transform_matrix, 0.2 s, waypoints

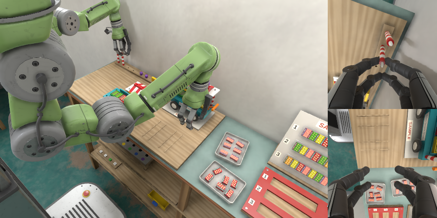R 465 -320 170, 0 0 -100, 100 2 0, 51, tips 18 -33 147, 18 34 147, -18 33 147, -18 -33 147. L 676 294 113, 6 -20 -98, 96 29 0, 6, tips 18 10 146, 18 -12 146, -18 -6 146, -18 5 147. Base. Camera -24 -585 732, 56 46 -69, 66 -75 4
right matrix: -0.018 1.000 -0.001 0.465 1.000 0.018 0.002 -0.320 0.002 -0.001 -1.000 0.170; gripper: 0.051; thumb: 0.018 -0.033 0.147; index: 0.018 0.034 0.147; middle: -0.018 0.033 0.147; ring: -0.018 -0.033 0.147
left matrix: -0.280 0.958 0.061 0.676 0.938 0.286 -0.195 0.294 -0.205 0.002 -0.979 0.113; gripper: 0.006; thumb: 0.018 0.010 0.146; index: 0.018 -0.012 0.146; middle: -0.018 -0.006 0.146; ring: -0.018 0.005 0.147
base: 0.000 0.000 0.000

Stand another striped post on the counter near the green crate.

right matrix: -0.018 1.000 0.000 0.466 1.000 0.018 0.003 -0.320 0.003 0.000 -1.000 0.170; gripper: 0.050
left matrix: -0.280 0.958 0.060 0.676 0.938 0.286 -0.196 0.293 -0.205 0.002 -0.979 0.114; gripper: 0.000; thumb: 0.018 -0.001 0.141; index: 0.018 0.005 0.139; middle: -0.018 0.011 0.138; ring: -0.018 -0.012 0.138
